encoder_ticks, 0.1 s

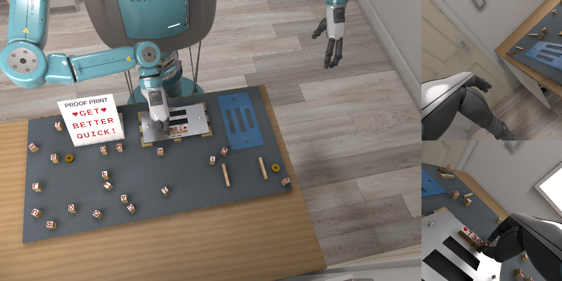R joints 76 20 -106 119 17 -93 107, 430 -35 64, 15 0 -99, 99 -1 15, 2, tips 15 35 124, 16 60 125, 7 45 63. L joints -23 40 56 131 65 -87 -4, 311 482 171, 0 0 -100, -100 0 0, 96, tips 15 12 123, 21 -106 124, 4 -106 125. Torso joints 295. Base. Camera 868 -30 876, -41 14 -90, 22 97 5
2918,2279,844,3399,2244,984,3264,2,15,35,124,16,60,125,7,45,63,1784,2503,2690,3534,2788,1056,2005,96,15,12,123,21,-106,124,4,-106,125,295,0,0,2048

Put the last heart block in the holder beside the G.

2909,2269,842,3393,2230,977,3275,0,16,47,121,18,50,121,7,45,63,1784,2503,2690,3534,2788,1056,2005,96,15,12,123,21,-106,124,4,-106,125,295,0,0,2048
